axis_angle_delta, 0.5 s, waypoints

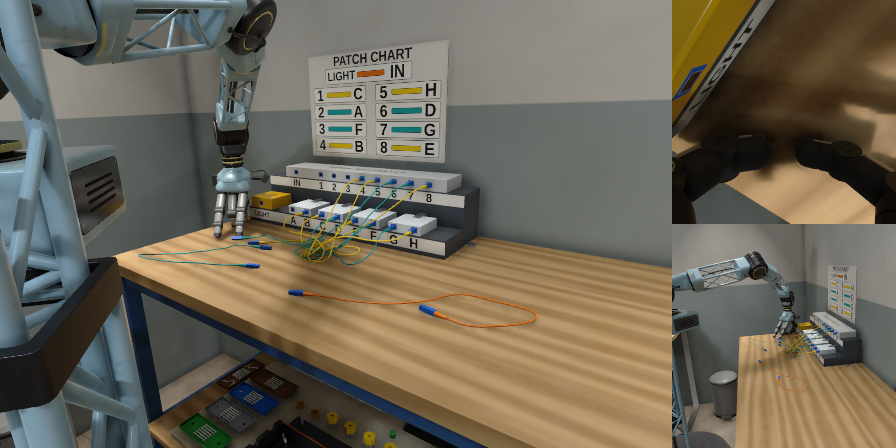R 880 -226 8, 3 0 -100, -97 23 -3, 17, tips 0 -21 158, 30 126 156, 0 19 160, -30 124 157. Base. Camera -366 -271 347, 94 -19 -28, -21 -98 -4

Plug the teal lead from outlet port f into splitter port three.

position: -1.2 -0.1 2.9; rotation: -0.05 -0.58 -0.81 1.3; gripper: 1.7; thumb: 0.0 0.0 0.0; index: 0.0 -0.2 0.2; middle: 0.0 0.0 0.0; ring: 0.0 0.0 0.0
base: 0.0 0.0 0.0
